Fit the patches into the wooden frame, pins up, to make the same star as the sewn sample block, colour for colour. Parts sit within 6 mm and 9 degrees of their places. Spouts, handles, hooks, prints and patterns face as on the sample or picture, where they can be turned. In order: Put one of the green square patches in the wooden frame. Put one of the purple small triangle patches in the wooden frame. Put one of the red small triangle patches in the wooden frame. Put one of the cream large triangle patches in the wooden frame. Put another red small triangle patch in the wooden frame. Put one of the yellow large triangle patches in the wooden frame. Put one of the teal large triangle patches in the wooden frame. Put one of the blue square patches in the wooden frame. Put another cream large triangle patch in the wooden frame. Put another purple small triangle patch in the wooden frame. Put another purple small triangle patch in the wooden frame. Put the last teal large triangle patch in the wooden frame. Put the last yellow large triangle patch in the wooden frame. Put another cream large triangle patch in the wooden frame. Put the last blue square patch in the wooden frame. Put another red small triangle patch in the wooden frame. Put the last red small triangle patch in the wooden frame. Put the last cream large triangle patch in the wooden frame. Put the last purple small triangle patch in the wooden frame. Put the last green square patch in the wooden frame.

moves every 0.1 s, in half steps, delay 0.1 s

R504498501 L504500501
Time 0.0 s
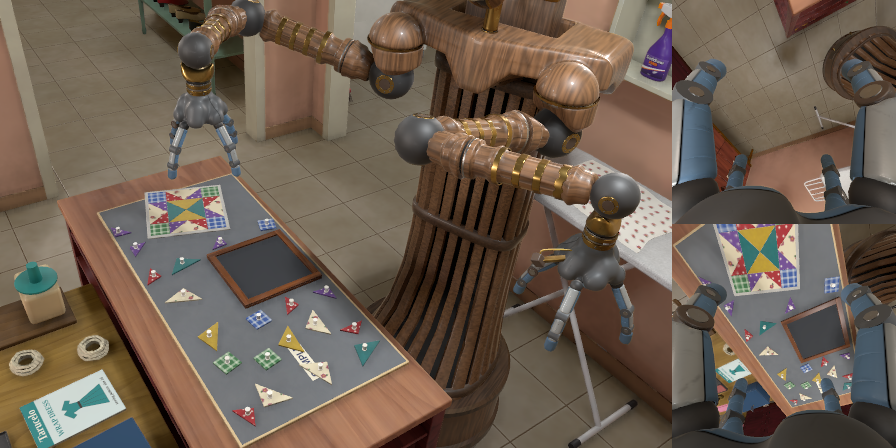C538 R426729605500600500581500441196t500390679i609500679m500609679r391500679e446673707 L629731478500600500419500559196t500610679i610500679m500390679r390500679e554676547

R504494501 L504496501
R504484501e497488493 L504486501e498490500
R502470500e497474493 L504472501e498474500
R504458501e497462493 L504462501e498462502
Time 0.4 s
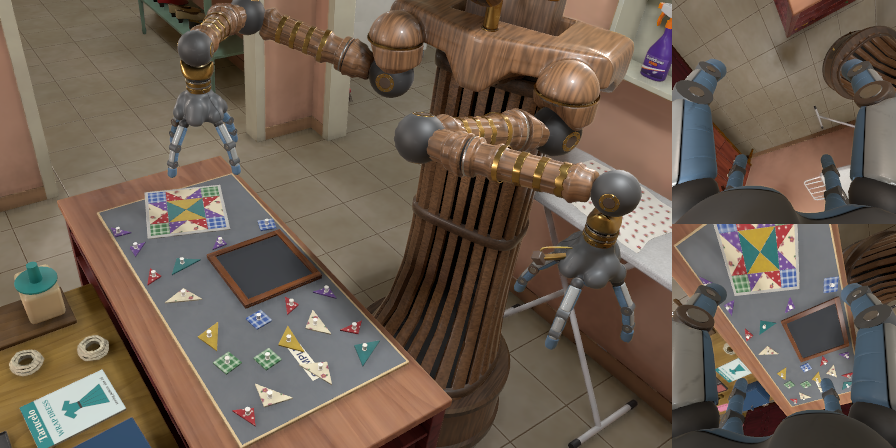C538 R426726605500600500581500441196t500390679i609500679m500609679r391500679e446672707 L629729477500600500419500559196t500610679i610500679m500390679r390500679e554674547

R504450501e499458494 L504454503e500458502
R504444501e499456492 L502446500e500458500
R504450501e497460493 L502452500e500462500
R502454500e497460493 L504456501e500460500
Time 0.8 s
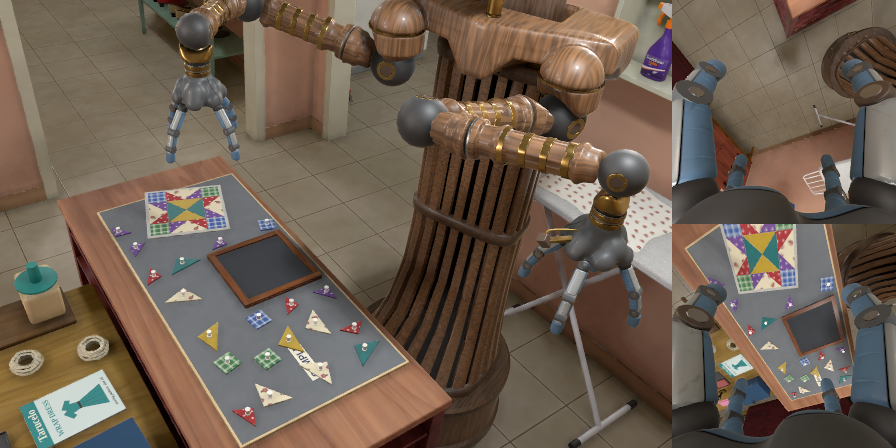C538 R426715605500600500581500441196t500390679i609500679m500609679r391500679e446662707 L629718478500600500419500559196t500610679i610500679m500390679r390500679e554665547

R502458500e497462493 L504458501e500462500
R504460501e497464493 L504462501e500464500
R504460501e497464493 L504464501e498466500
R504458501e497462493 L504460501e498462500
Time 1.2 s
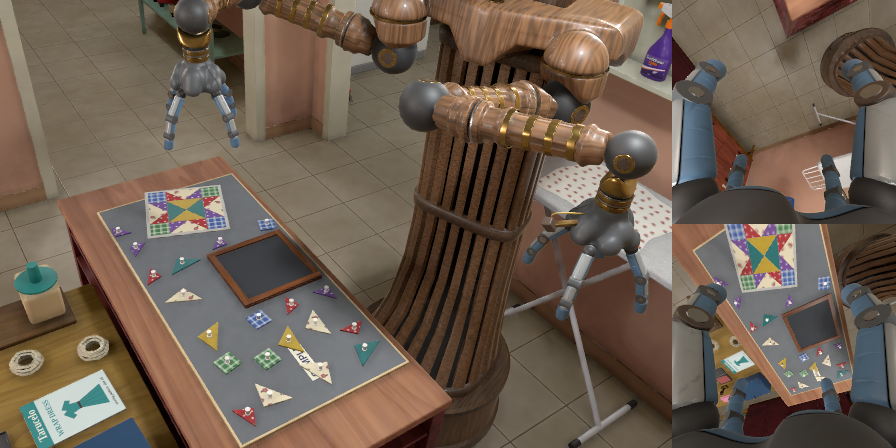C538 R426707605500600500581500441196t500390679i609500679m500609679r391500679e446653707 L629710478500600500419500559196t500610679i610500679m500390679r390500679e554656547

R504454501e497458493 L504454501e500458500
R504454503e497460493 L504454501e500460500
R504456503e497462493 L504458501e498462500
R504460501e497462493 L504464501e498464500
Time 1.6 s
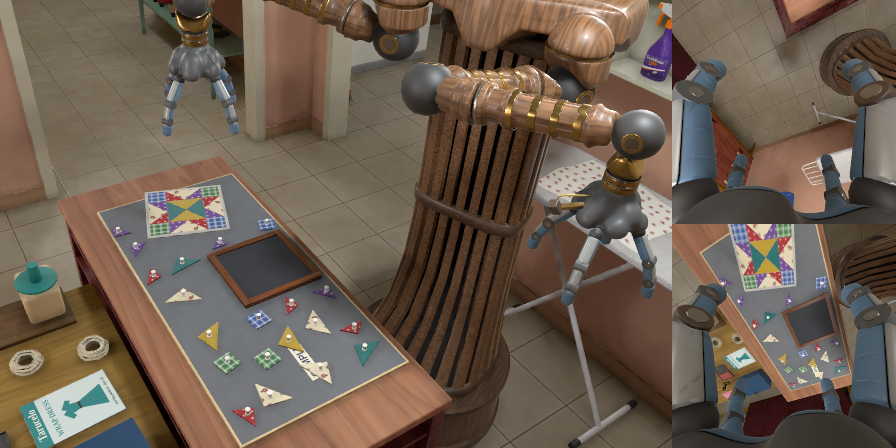C538 R426697606500600500581500441196t500390679i609500679m500609679r391500679e446644707 L629700478500600500419500559196t500610679i610500679m500390679r390500679e554646547

R504470501e497466493 L504472501e498468502
R504482501e497480493 L504484501e498482502
hold
hold
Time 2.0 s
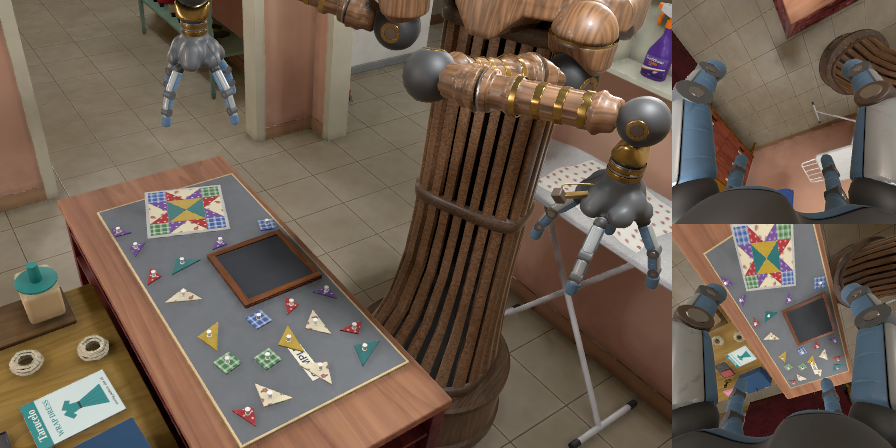C538 R426692606500600500581500441196t500390679i609500679m500609679r391500679e446636707 L629695478500600500419500559196t500610679i610500679m500390679r390500679e554639547

hold
R504496501
hold
R505498497t500505500i495500500m500495500r505500500 Lt500494500i494500500m500506500r506500500
R503500492t500511500i489500500m500489500r511500500 Lt500489500i489500500m500511500r511500500
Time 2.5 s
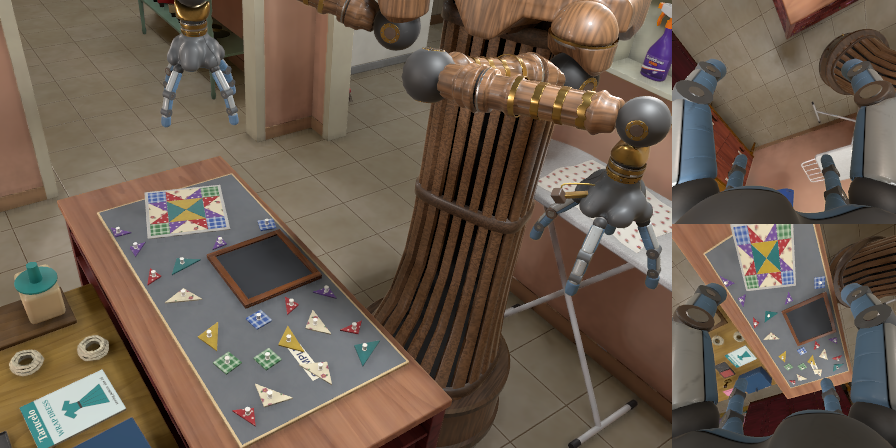C538 R426692605500600500581500441196t500390679i609500679m500609679r391500679e446636707 L629695478500600500419500559196t500610679i610500679m500390679r390500679e554639547

R504506474500502500500t500511500i489500500m500489500r511500500 Lt500489500i488500500m500512500r512500500
R504514448500506500500t500509500i489500500m500489500r511500500 L502500500t500491500i489500500m500511500r511500500
R504524420500510500500t500506500i489500500m500489500r511500500e478508418 Lt500494500i489500500m500511500r511500500
R502532395500512502500t500505500i489500500m500489500r511500500e478510395 Lt500495500i489500500m500511500r511500500
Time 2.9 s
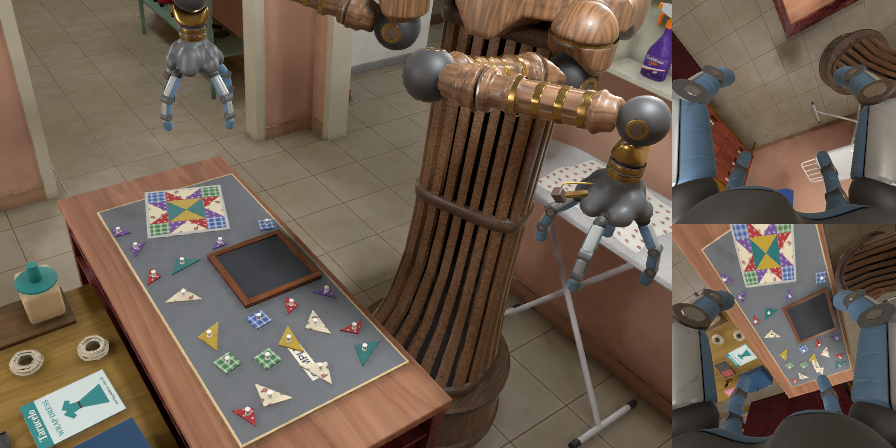C538 R426694599500600500580500439175t500403679i597500679m500597679r403500679e444638701 L629695478500600500419500559174t500597679i597500679m500403679r403500679e554639547

R502534381500512502500t500506500i489500500m500489500r511500500e480514380 Lt500495500i489500500m500511500r511500500
R505536377500512502500t500507500i489500500m500489500r511500500e486520379 Lt500493500i489500500m500511500r511500500
R505534389498512502500t500508500i489500500m500489500r511500500e493520388 Lt500492500i489500500m500511500r511500500
R504526412498510502500t500508500i489500500m500489500r511500500 Lt500491500i489500500m500511500r511500500
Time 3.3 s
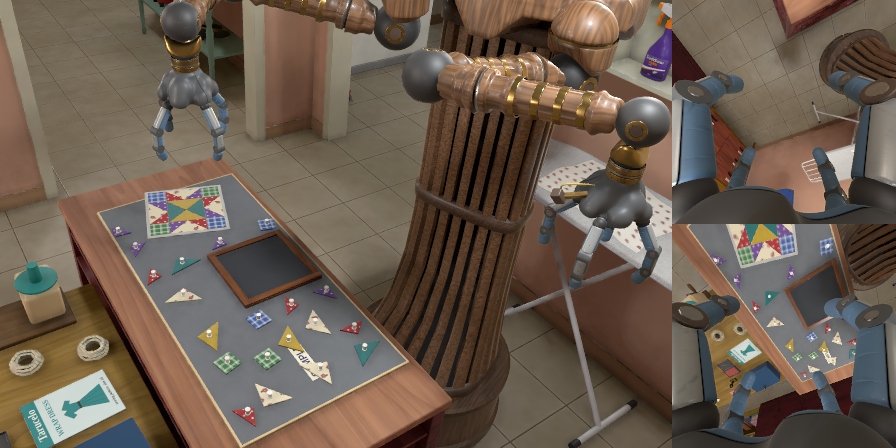C538 R426702574501600501574500432154t500410679i584500679m500584679r416500679e440640677 L629695477500600500419500559154t500590679i583500679m500417679r417500679e554639547

R503516440498506502500t500508500i489500500m500489500r511500500 Lt500491500i488500500m500512500r512500500
R505508470498504502500t500509500i489500500m500489500r511500500 Lt500491500i488500500m500512500r512500500
R503502490t500509500i488500500m500488500r512500500 Lt500491500i488500500m500512500r512500500
R502498498t500509500i488500500m500488500r512500500 Lt500491500i488500500m500512500r512500500
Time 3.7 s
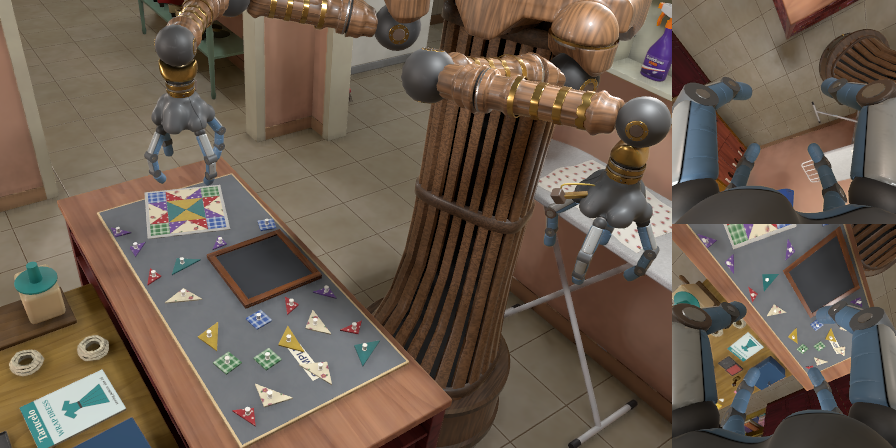C538 R426707560501600501570500428131t500421679i570500679m500570679r430500679e440643663 L629695477500600500419500559129t500579679i570500679m500430679r430500679e553639547

Rt500509500i488500500m500488500r512500500 Lt500491500i488500500m500512500r512500500
Rt500511500i487500500m500487500r513500500 Lt500489500i488500500m500512500r512500500
Rt500512500i487500500m500487500r513500500 Lt500488500i488500500m500512500r512500500
Rt500512500i487500500m500487500r513500500 Lt500488500i487500500m500513500r513500500
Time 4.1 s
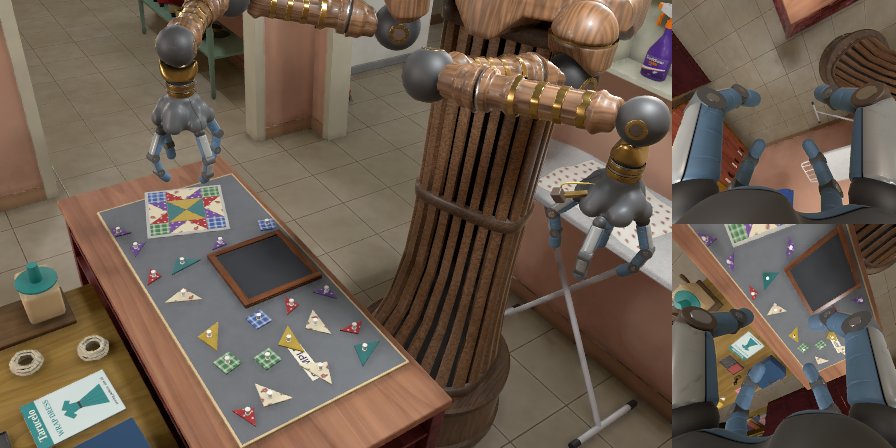C538 R426707559500600500570500428105t500432679i556500679m500556679r444500679e440643663 L629695478500600500419500559103t500567679i556500679m500444679r444500679e553639547

Rt500513500i487500500m500487500r513500500 Lt500487500i487500500m500513500r513500500
R508494503t500513500i487500500m500487500r513500500 L508498501t500487500i487500500m500513500r513500500
Rt500513499i487500499m500487499r513500499 Lt500487500i487500500m500513500r513500500
Rt500513499i486500499m500486499r514500499 Lt500487500i487500500m500513500r513500500
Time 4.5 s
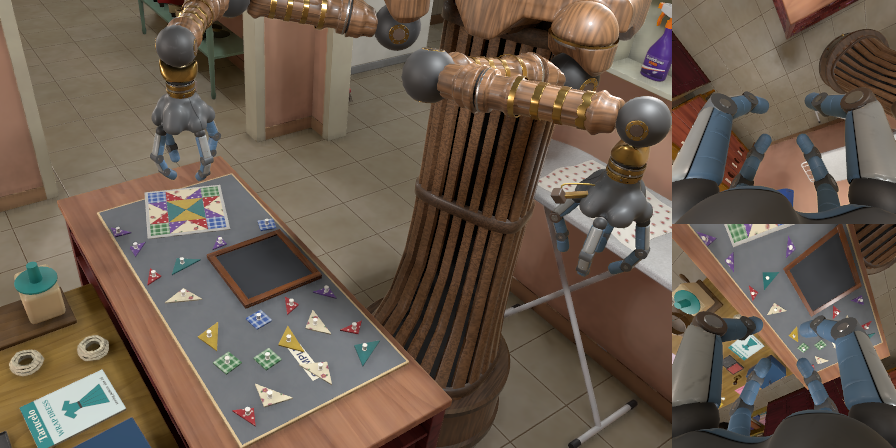C538 R426707559500600500570500428073t500449679i541500679m500541679r459500679e440643663 L629695478500600500419500559072t500551679i541500679m500459679r459500679e554639547

Rt500513500i487500500m500487500r513500500 Lt500487499i487500499m500513499r513500499
Rt500512500i488500500m500488500r512500500 Lt500487499i486500499m500514499r514500499
Rt500511500i489500500m500489500r511500500 Lt500487500i492500500m500508500r508500500
Rt500512500i494500499m500494499r506500499 Lt500489500i495500500m500505500r505500500
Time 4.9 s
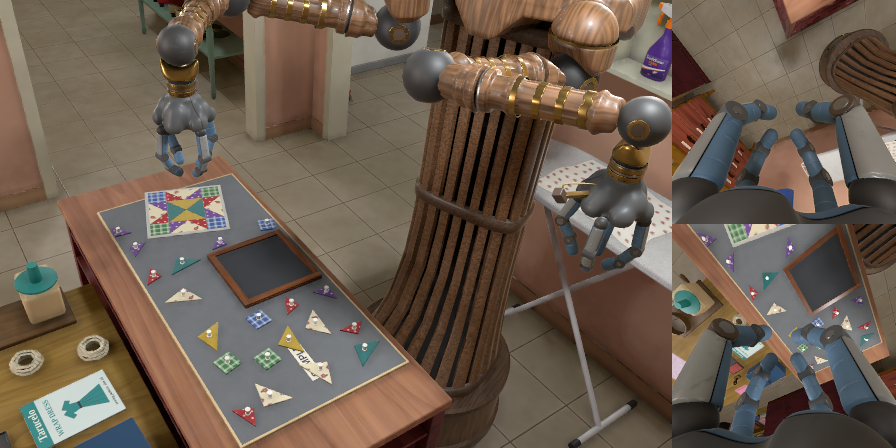C538 R426707560500600500570500428042t500465679i526500679m500526679r474500679e440643663 L629695478500600500419500559041t500535679i526500679m500474679r474500679e554639547

Rt500512500i496500499m500496499r504500499 Lt500489500i496500500m500504500r504500500 B502498495
Rt500502500i497500499m500497499r503500499 Lt500499499i495500498m500505498r505500498 B508494483
Rt500502498i492500497m500492497r508500497 Lt500496497i489500495m500511495r511500495 B516489468
Rt500503500i499500500m500499500r501500500 Lt500496500i499500500m500501500r501500500 B523484453
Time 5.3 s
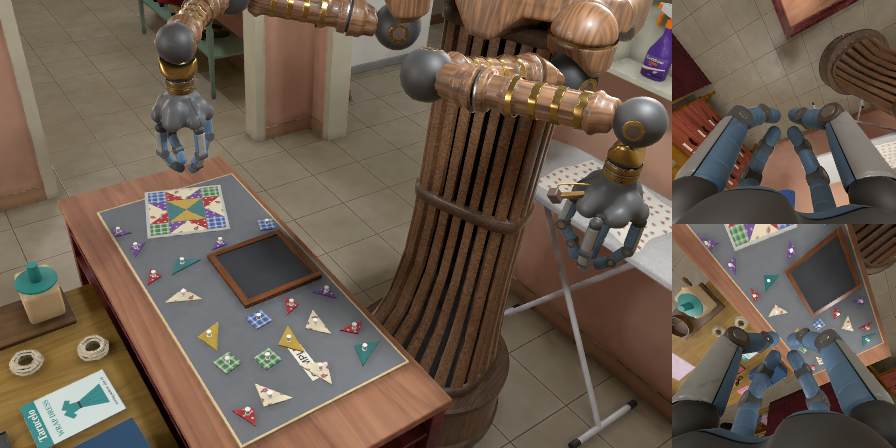C538 R424706563500600500568500427023t500477679i519500679m500519679r481500679e439643667 L625695477500600500420500561022t500522679i519500679m500481679r481500679e550639548

Rt500504499i498500499m500498499r502500499 Lt500496500i497500499m500503499r503500499 B529480442
Rt500506498i494500497m500494497r506500497 Lt500495498i494500497m500506497r506500497 B532477435
Rt500501500i502500501m500502501r498500501 Lt500500501i503500502m500497502r497500502 B533476433
Rt500501500i499500500m500499500r501500500 L507496507t500499500i500500501m500501500r501500500 B531477435
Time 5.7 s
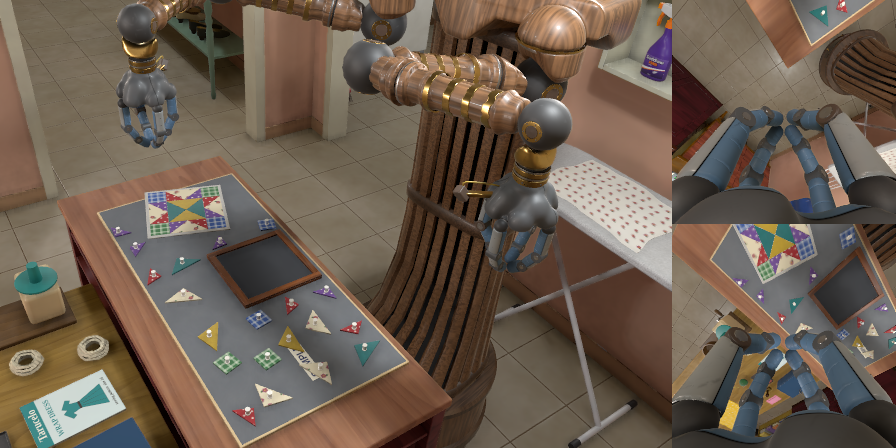C538 R395707591500600500555500416015t500480678i515500677m500515677r485500677e429643691 L579695472500600500432500573013t500518677i514500677m500486677r486500677e519639555

Rt500504499i495500498m500495498r505500498 Lt500496499i496500498m500505498r505500498 B528479440
Rt500500501i503500502m500503502r497500502 Lt500500501i503500501m500496501r496500501 B523483450
Rt500501500i499500500m500499500r501500500 Lm500495502 B516488464
Rt500498502i506500503m500506503r494500503 B509493480
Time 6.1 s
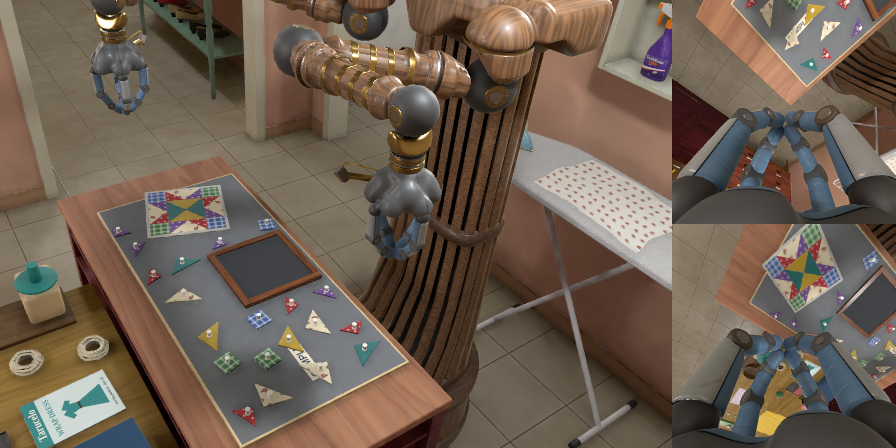C538 R372707628501600499539499408010t500483677i513500676m500513677r487500676e424643720 L532695478501600500446501584009t500516677i513500676m500487676r488501676e487639569

Ri504500501m500504501r496500501
hold
hold
hold
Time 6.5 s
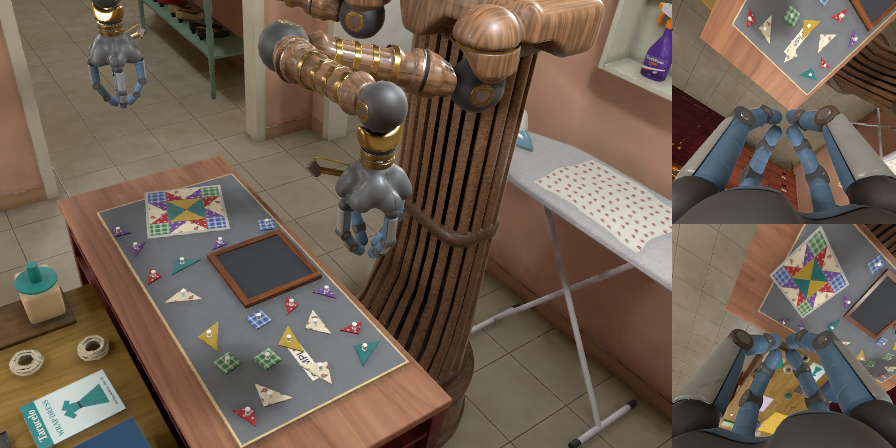C538 R370707635500600500535500407017t500481679i518500678m500518679r482500679e424643725 L524695479500600500449500586017t500518679i518500678m500482679r481500678e482639572

hold
hold
hold
hold
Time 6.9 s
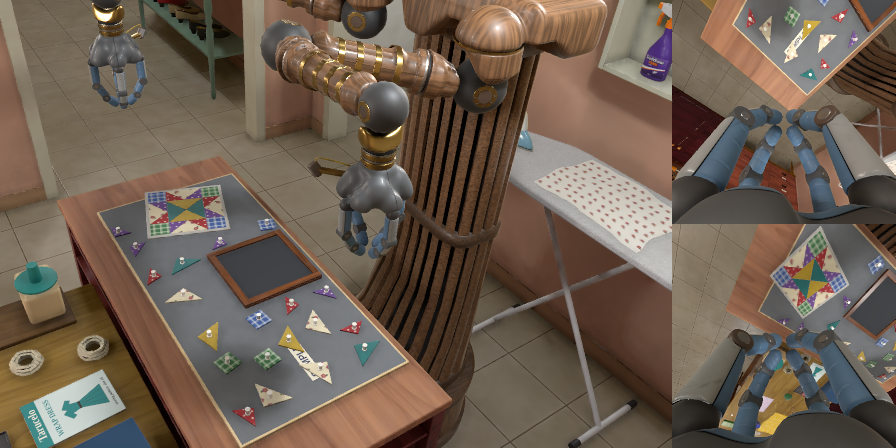C538 R369707635500600500535500406018t500481679i518500679m500519679r482500679e424643725 L523695479500600500449500586017t500518679i518500679m500482679r481500679e482639573

hold
hold
hold
hold
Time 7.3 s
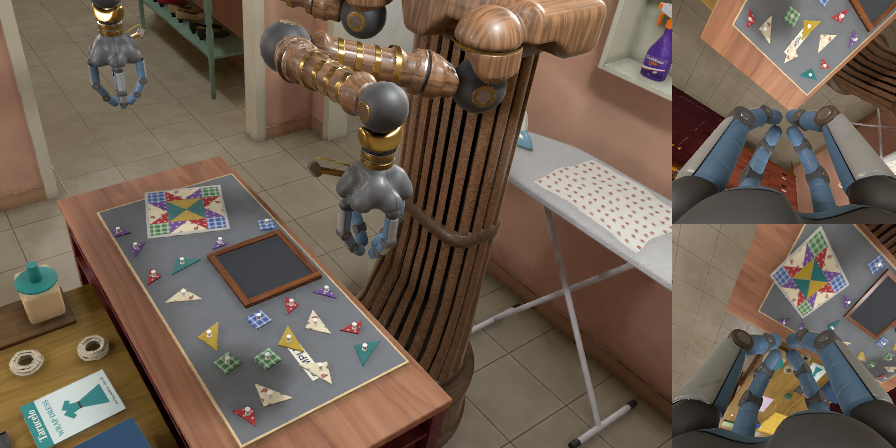C538 R370707635500600500535500406018t500481679i518500679m500519679r482500679e424643725 L524695479500600500449500586017t500518679i518500679m500482679r481500679e481639573

L500500500
L500502500500502500500
L502504500
L504504499498504500500
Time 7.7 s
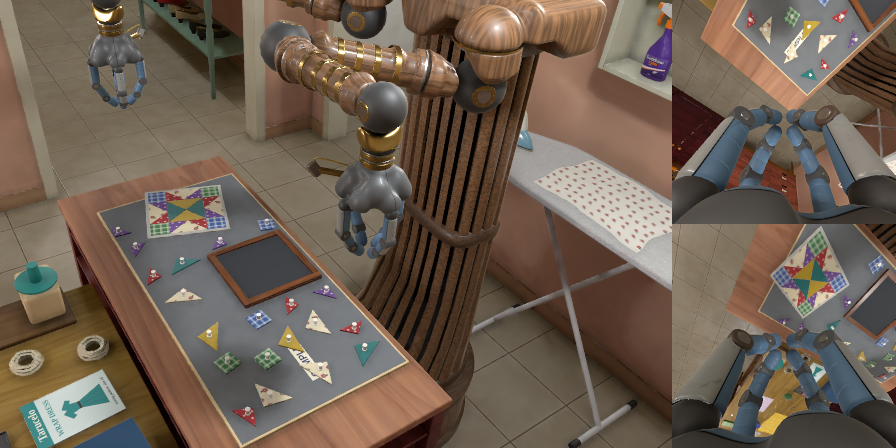C538 R369707635500600500535500406018t500481679i518500679m500519679r482500679e424643725 L523695479500600500450500586017t500518679i518500679m500482679r481500679e481639573

L502504498498504498500e495520503
L500506500498504498500e495522503
L498508500498506500500e495522505
L500508500498506500500
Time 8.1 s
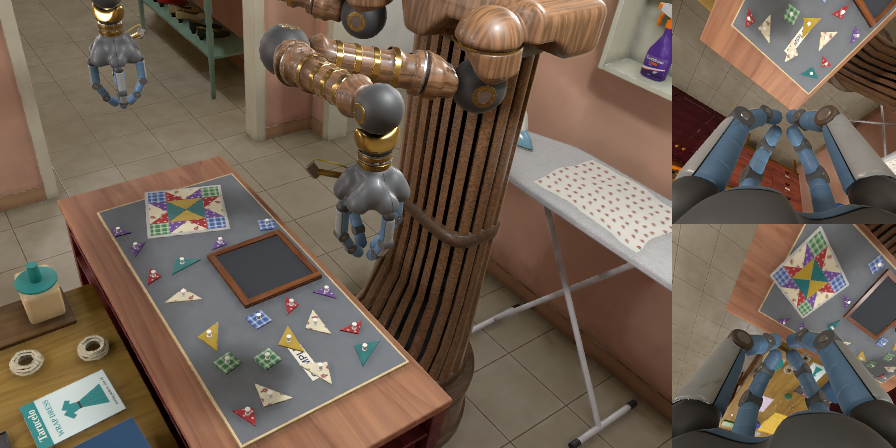C538 R369707635500600500535500406018t500481679i518500679m500519679r482500679e424643725 L523696479502600499452502588017t500518679i518500679m500482679r481500679e481642574

L500510500498506498500
L498510500498508498500e495526505
L498510500498508498500e495528505
L498512500498508498500e495528509
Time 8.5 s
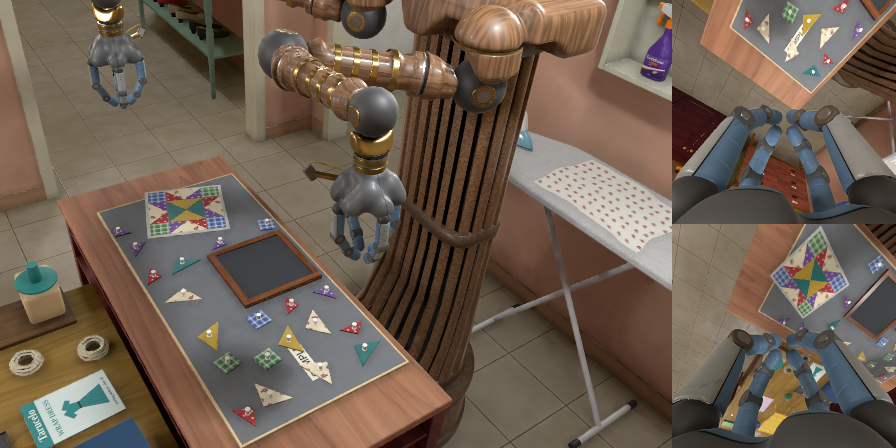C538 R369707635500600500535500406018t500481679i518500679m500519679r482500679e424643725 L521698480503600497457504590017t500518679i518500679m500482679r481500679e480646575

L498514502498510498500e497526506
L498514502498510498500e497528508
L496514499496510497500e497532508
L496514499497512495500e497534510
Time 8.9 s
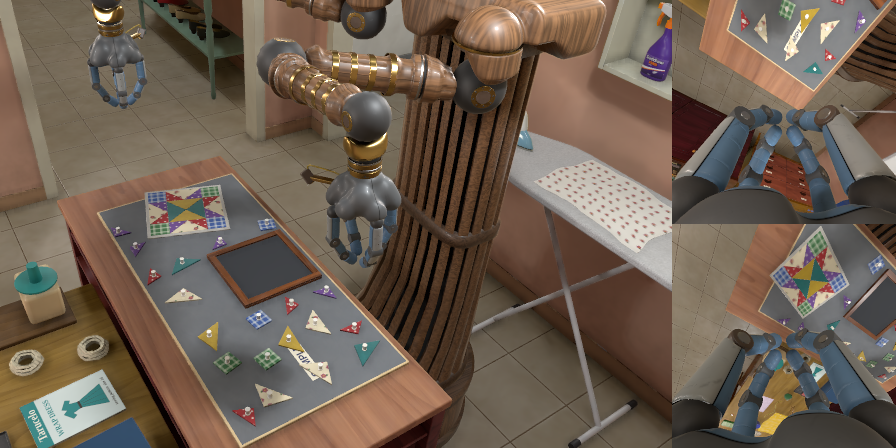C538 R369707635500600500535500406018t500481679i518500679m500519679r482500679e424643725 L520701480505600496463506593017t500518679i518500679m500482679r481500679e479651577

L498516502497512495500e496538512
L496518501496512497500e496542514
L496518501497514495500e498542512
L496520501497516495500e500542514
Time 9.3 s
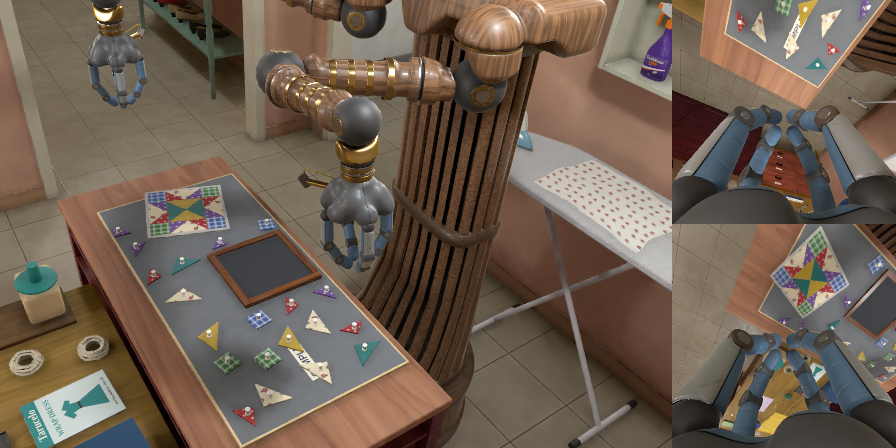C538 R369707635500600500535500406018t500481679i518500679m500519679r482500679e424642725 L519705480507599492472509596017t500518679i518500679m500482679r481500679e478658580

L496520501497516495500e500540512
L496518499497516495500e500542514
L496520499495516495500e502546514
L496522501495516493500e503548517
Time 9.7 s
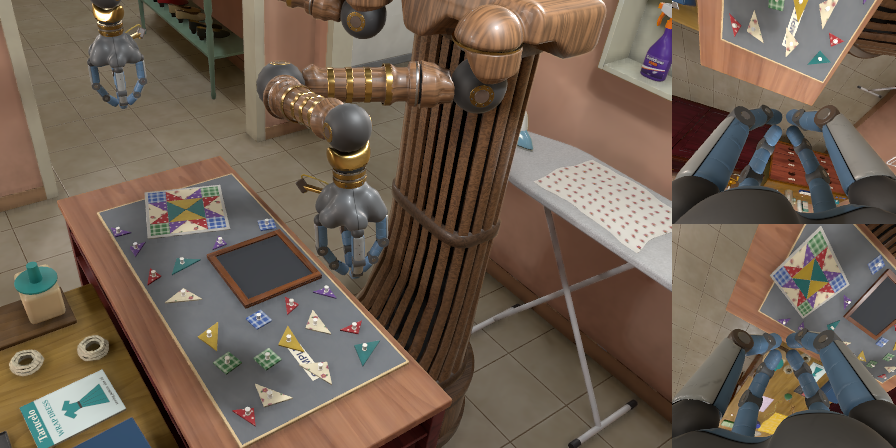C538 R369707635500600500535500406018t500481679i518500679m500519679r482500679e424643725 L517709480510599489485513598017t500518679i518500679m500482679r481500679e478667583

L494522501497518493500e503548519
L496522501497520493500e506552513
L496522501495520493500e508554515
L496522501495520493500e510554516
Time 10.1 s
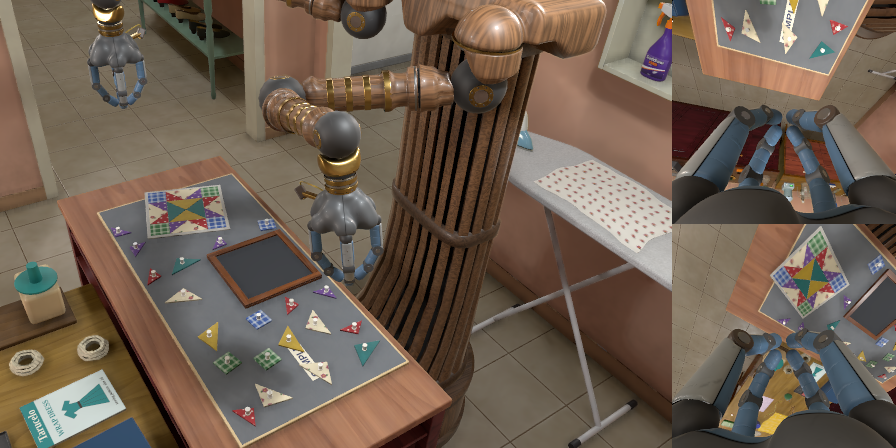C538 R369707635500600500535500406018t500481679i518500679m500519679r482500679e424643725 L515714480514598484499516599017t500518679i518500679m500482679r481500679e479678586

L496524501495522493500e511554518
L498524502495522493500e511550518
L496524501495522491500e514552516
L496524501495524491500e518558517
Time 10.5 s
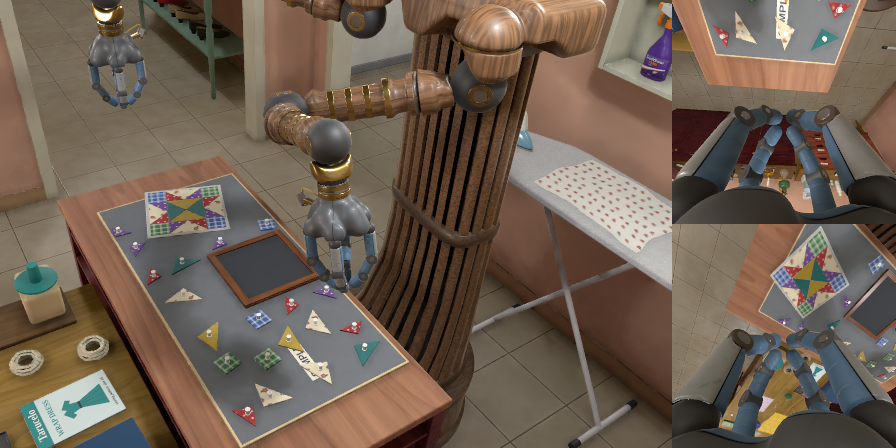C538 R369707635500600500535500406018t500481679i518500679m500519679r482500679e424643725 L514719481516596477516520597017t500518679i518500679m500482679r481500679e481689591

L496524501495524491500e520558515
L496526501498524490500i501500500e520558515
L495524503498526490500e522558516
L498524502496526489500e526558516
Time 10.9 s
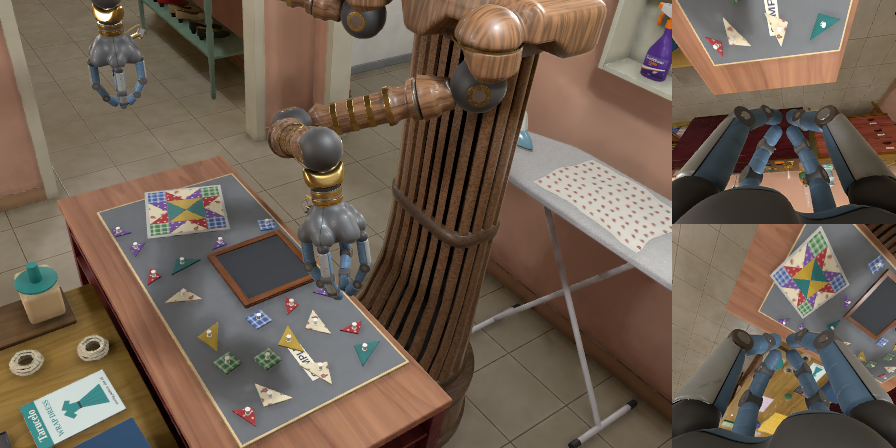C538 R369707635500600500535500406018t500481679i518500679m500519679r482500679e424643725 L512725481519594471535521591017t500518679i518500679m500482679r481500679e485702594

L498524502496526489500e528558516
L496524501496528489500e530560515
L498524502496528487500e532560513
L498524502496528487500e536560514
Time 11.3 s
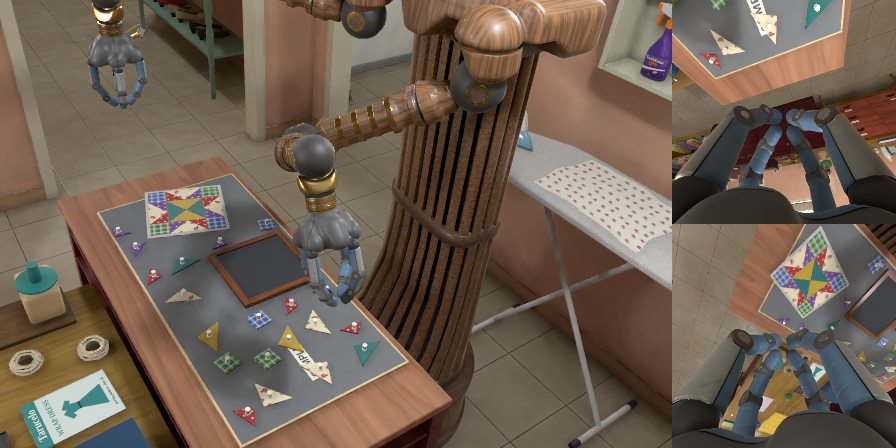C538 R369707635500600500535500406018t500481679i518500679m500519679r482500679e424643725 L510730481520591464555520581017t500518679i518500679m500482679r481500679e492715598

L496524501496530487500e539558512
L498524502496530485500e539556510
L498524502496530485500e541556510
L498524502496532485500e545556507
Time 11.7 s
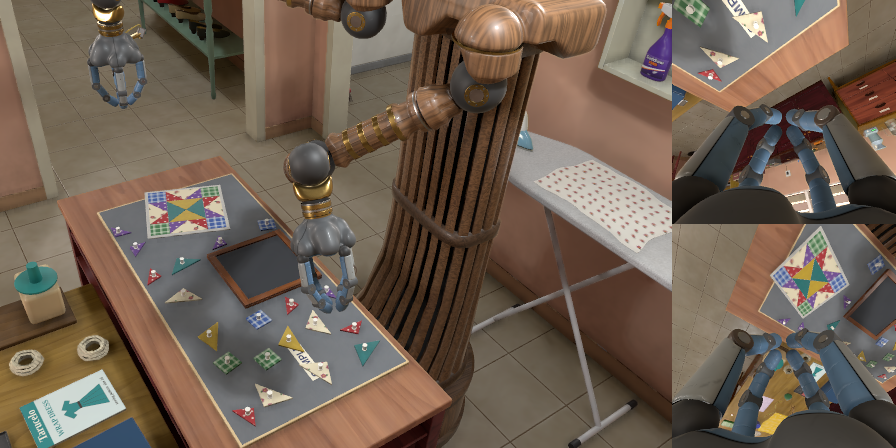C538 R369707635500600500535500406018t500481679i518500679m500519679r482500679e424643725 L509736482522587456574515566017t500518679i518500679m500482679r481500679e500728601

L498522502496532485500e548554505
L496522501496532485500e548552503
L494522499496532487500e551552500
L490522497494532487500e551550496
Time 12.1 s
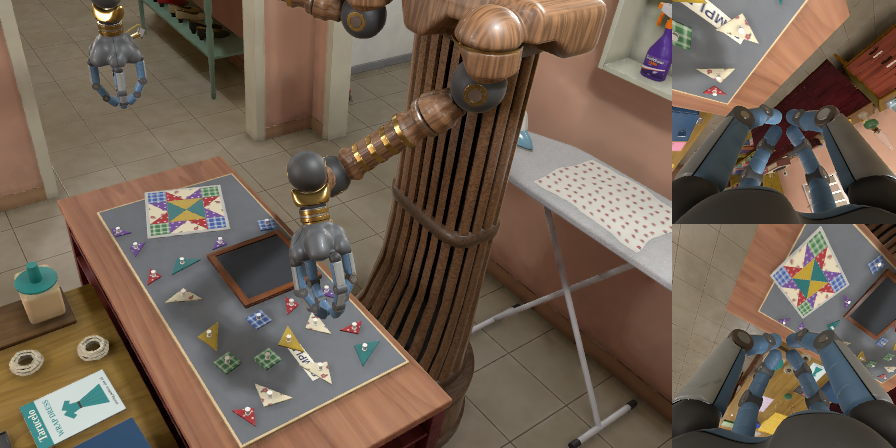C538 R369707635500600500535500406018t500481679i518500679m500519679r482500679e424643725 L508740482520583448589507545017t500518679i518500679m500482679r481500679e511740602

L487522492493530491500e552548490
L480522487493530495500e553546482
L471520481493528503500e555544474
L459520476492526513500e552540467
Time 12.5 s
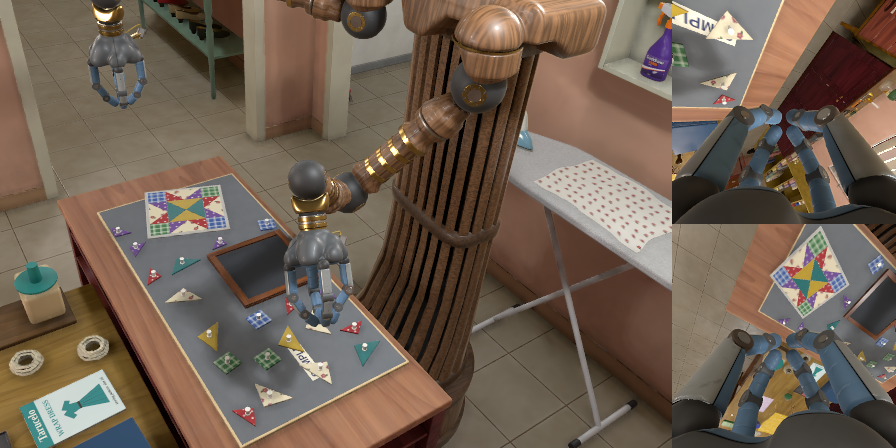C538 R369707635500600500535500406018t500481679i518500679m500519679r482500679e424643725 L504745480513579440597501523017t500518679i518500679m500482679r481500679e523751601

L452520470494520523500e546534465
L446516471497514532500e538526461
L445512473500510536500e534522461
L447510478502508539500e532520462
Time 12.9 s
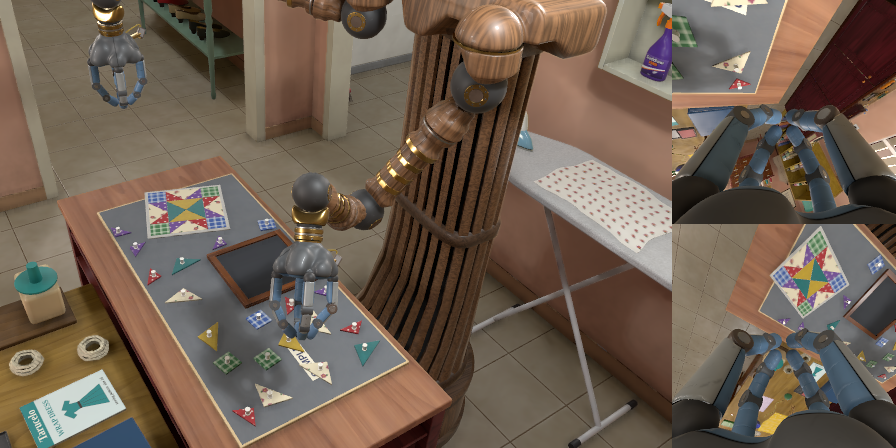C538 R369707635500600500535500406018t500481679i518500679m500519679r482500679e424643725 L492750474493577436598516508017t500518679i518500679m500482679r481500679e533759593

L448508482506508541500e530516464
L448506486509506544500e530514466
L451504490513504545500e530514466
L456502497516504543500e531514468
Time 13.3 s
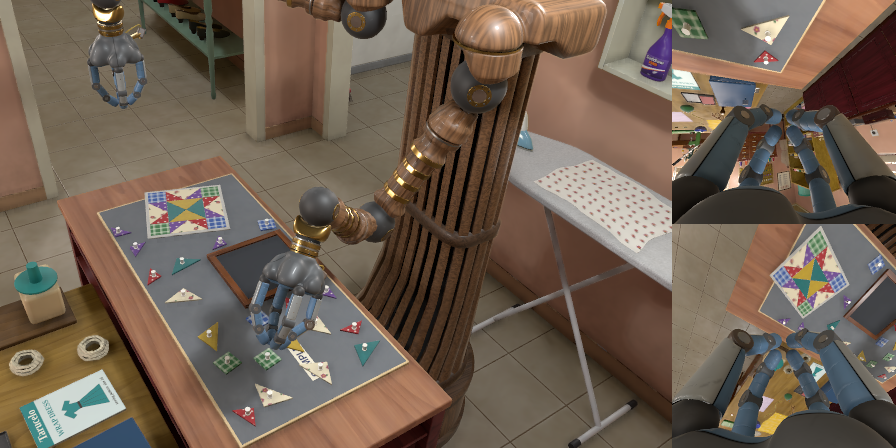C538 R369707635500600500535500406018t500481679i518500679m500519679r482500679e424643725 L479752470468574440590543505017t500518679i518500679m500482679r481500679e540763586

L459502502518504541500e533514471
L463502504520504542500e535512473
L466500509524504542500e534512475
L469498516526504540500e534512477
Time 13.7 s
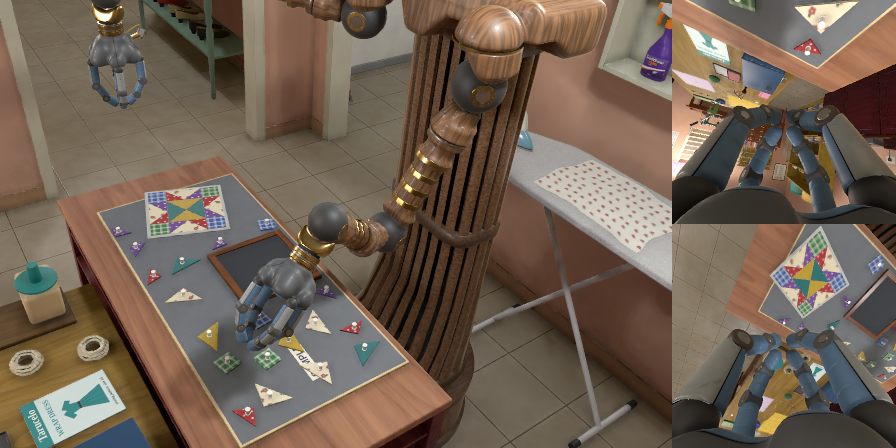C538 R369707635500600500535500406018t500481679i518500679m500519679r482500679e424643725 L468753471446568451574566510017t500518679i519500679m500482679r481500679e548766579

L475498518528504539500e536510479
L481494521532504539500e535510481
L484494524535504538500e535510483
L488492524537504536500e535510485
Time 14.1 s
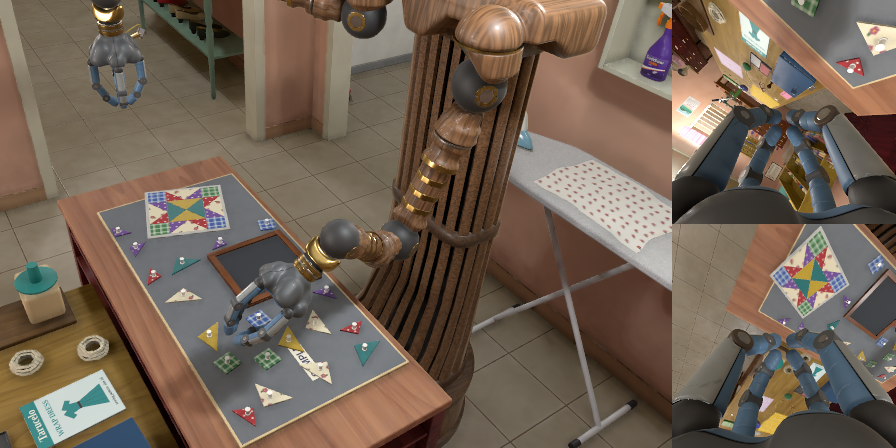C538 R369707635500600500535500406018t500481679i518500679m500519679r482500679e424643725 L461752476427559466554581525017t500518679i519500679m500482679r481500679e556768575

L494490527539502536500e534508489
L498486528541504535500e534508491
L499482532543506535500e532506491
L499478532543506533500e529504492
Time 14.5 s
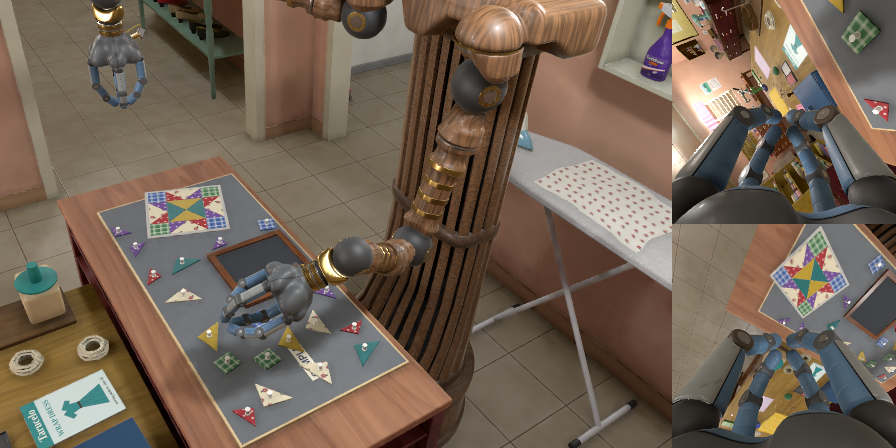C538 R369707635500600500535500406018t500481679i518500679m500519679r482500679e424643725 L458750483413546483533581548017t500518679i519500679m500482679r481500679e564771573

L495472536544508531500e521504493
L486468536540510528500e512500490
L472466538531514523500e500498486
L458466536518516515500e485494477
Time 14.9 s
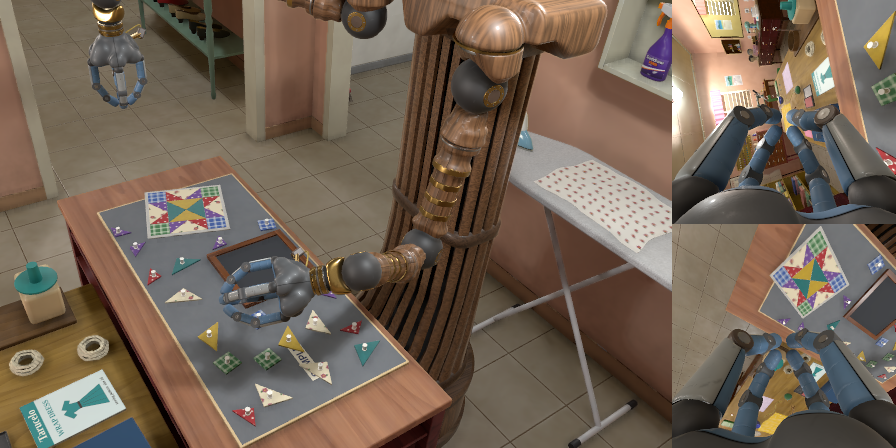C538 R369707635500600500535500406018t500481679i518500679m500519679r482500679e424643725 L455744492404528500520568571017t500518679i519500679m500482679r481500679e570772572

L448466535505516509500e474490472
L442470534495516505500e470488469
L442472534490516502500e469486467
L444476532486514500500e469486465
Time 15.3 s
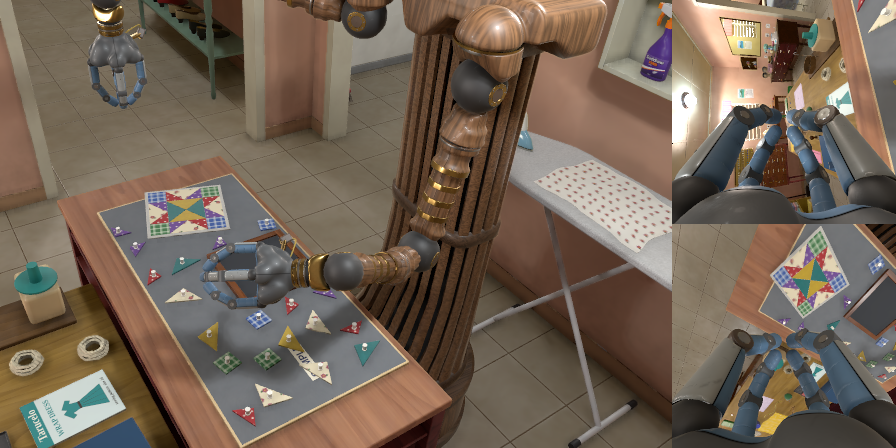C538 R369707635500600500535500406018t500481679i518500679m500519679r482500679e424643725 L444737501403520513523565572017t500518679i519500679m500482679r481500679e567770567

L449478529484514498500e469484463
L453482527484514498500e474482460
L457486528482514497500e476482460
L462492524483514495500e480482458
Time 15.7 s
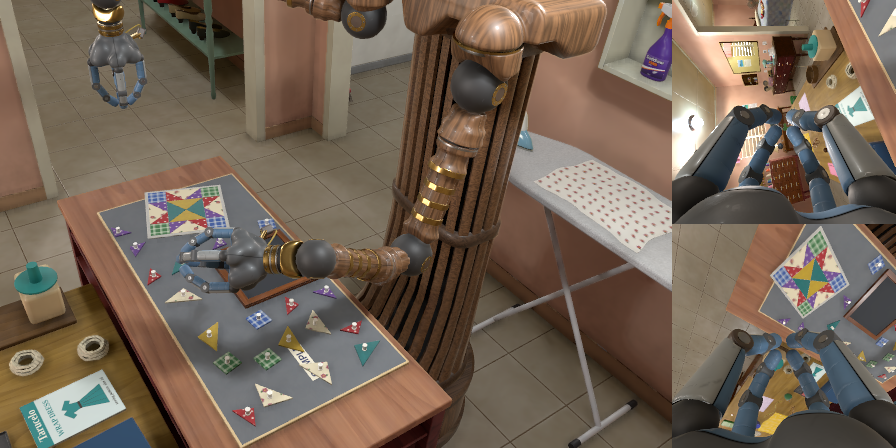C538 R369707635500600500535500406018t500481679i518500679m500519679r482500679e424643725 L431733508405524521532572561017t500518679i519500679m500482679r481500679e561767559

L464496523483512493500e482482457
L469498519483512493500e484480457
L473504520483512493500e488480458
L477510517481512493500e492480458
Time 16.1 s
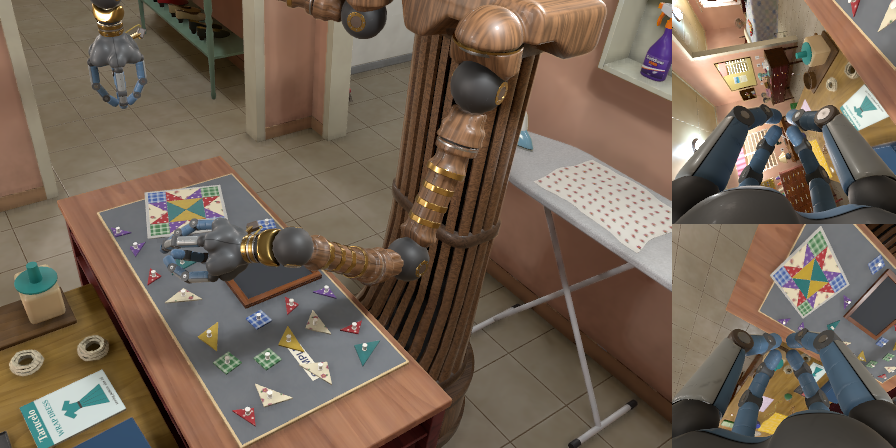C538 R369707635500600500535500406018t500481679i518500679m500519679r482500679e424643725 L423732513409531527540578547017t500518679i519500679m500482679r481500679e558763551

L482516513481512491500e492480458
L486518510481510491500e495480457
L489524508481510489500e498480457
L491528507481510489500e499478455
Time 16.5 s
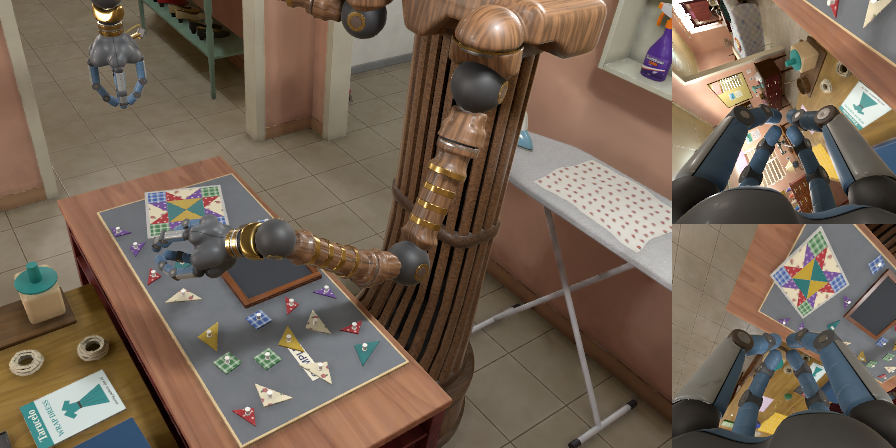C538 R369707635500600500535500406018t500481679i518500679m500519679r482500679e424643725 L418736517413541529549581532017t500518679i519500679m500482679r481500679e557759542

L495530507482512487500e499476455
L499532508482514485500e497472455
L501530508482514485500e495470453
L503532507482514483500e493466450
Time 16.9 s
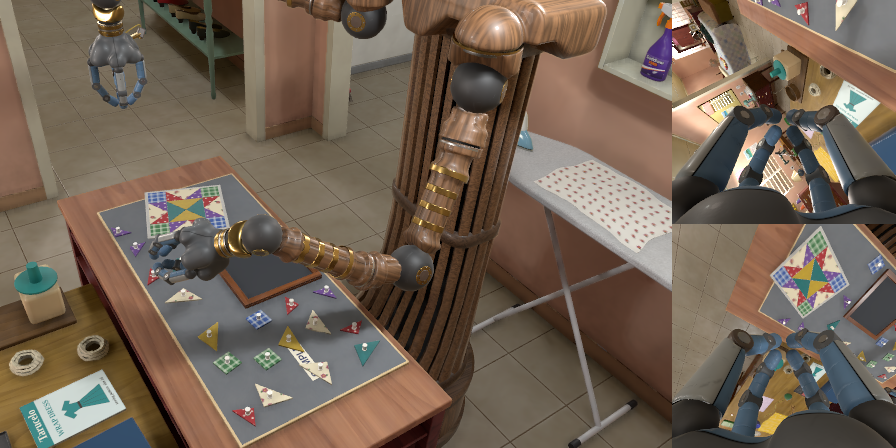C538 R369707635500600500535500406018t500481679i518500679m500519679r482500679e424643725 L416744519421553530559579516017t500518679i519500679m500482679r481500679e557755533

L505534507483516481500e492462448
L507530505483516481500e490460450
L512526504485516481500e487460453
L514522502487514482500e486460457
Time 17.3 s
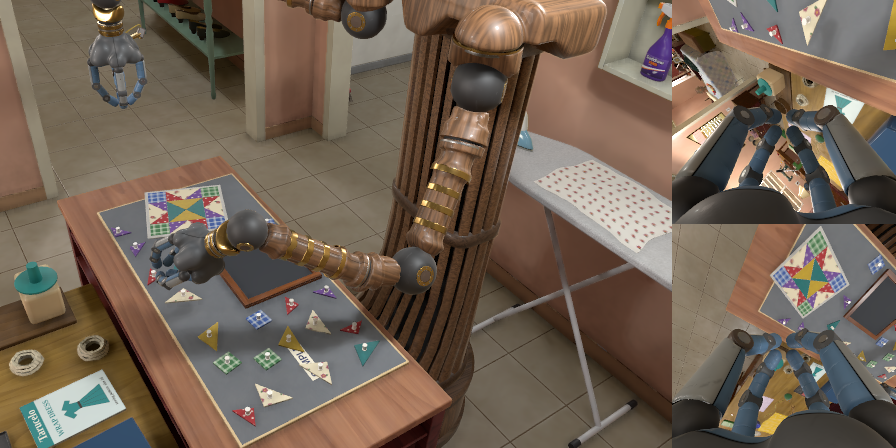C538 R369707635500600500535500406018t500481679i518500679m500519679r482500679e424643725 L416752520432567530570572498017t500518679i519500679m500482679r481500679e557748523

L516520500487512482500e486460459
L517518497487512482500e485460463
L517518493487512482500e483458465
L520516491487512482500e485458467
